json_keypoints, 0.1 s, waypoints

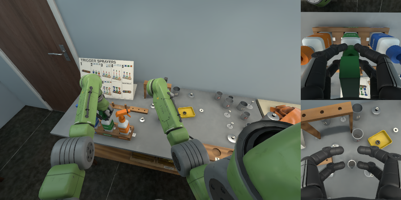R 620 -326 200, 42 -40 -82, -69 -72 0, 25, tips 18 -21 131, 18 20 131, -18 21 131, -18 -21 131. L 639 42 168, 0 0 -100, 57 82 0, 12, tips 19 14 146, 18 -15 145, -18 -14 145, -18 14 146. Base. Head -22 48. Camera 109 -30 824, 62 -25 -74, -37 -93 0
{"right": {"points": [570.4, -278.2, 298.6, 635.7, -309.6, 200.4, 604.7, -342.0, 200.4], "thumb": [18.4, -20.5, 130.6], "index": [18.4, 20.3, 130.6], "middle": [-18.4, 20.5, 130.6], "ring": [-18.4, -20.7, 130.8]}, "left": {"points": [638.8, 41.8, 288.0, 647.9, 55.1, 168.0, 629.3, 28.5, 168.0], "thumb": [18.7, 13.8, 146.2], "index": [18.4, -14.6, 145.3], "middle": [-18.4, -13.8, 145.5], "ring": [-18.4, 13.7, 145.7]}, "base": [0.0, 0.0, 0.000], "head": [-0.382, 0.835]}

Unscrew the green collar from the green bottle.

{"right": {"points": [569.7, -278.7, 298.7, 634.9, -309.7, 200.3, 604.2, -342.4, 200.4], "index": [18.4, 20.4, 130.2], "middle": [-18.4, 21.0, 130.6], "ring": [-18.4, -20.5, 130.6]}, "left": {"points": [638.0, 41.5, 288.9, 635.2, 51.1, 168.9, 640.3, 31.8, 168.9], "thumb": [18.7, 0.8, 141.2], "index": [18.4, 1.4, 139.3], "middle": [-18.4, 3.2, 138.5], "ring": [-18.4, -3.3, 138.7]}, "base": [0.1, 0.0, 0.000], "head": [-0.374, 0.837]}
